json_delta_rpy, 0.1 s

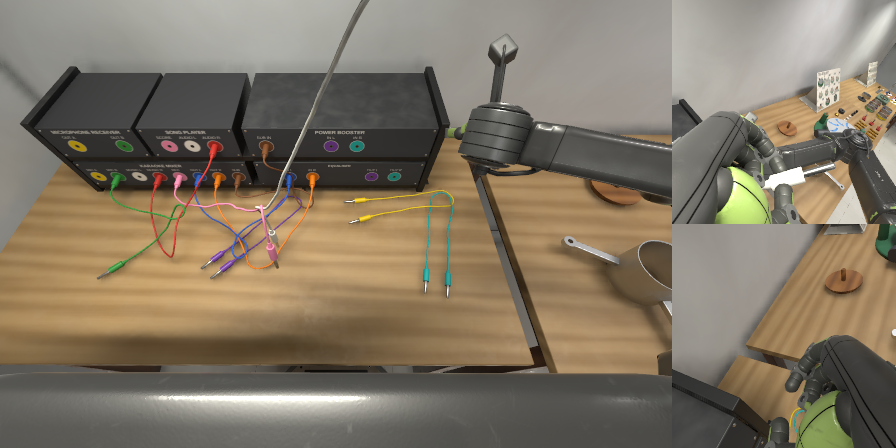R 523 -244 268, 71 23 -67, 17 -97 -17, 14, tips 17 27 106, 17 68 108, 6 44 74, -10 40 66, -22 39 59. L 268 -50 586, -42 -73 -54, -87 50 0, 0, tips 16 -36 106, 19 -56 107, 7 -45 62, -10 -43 55, -22 -42 50. Base. Head 0 58. Camera 91 0 640, 52 0 -85, 0 -100 0

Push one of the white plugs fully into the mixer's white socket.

{}
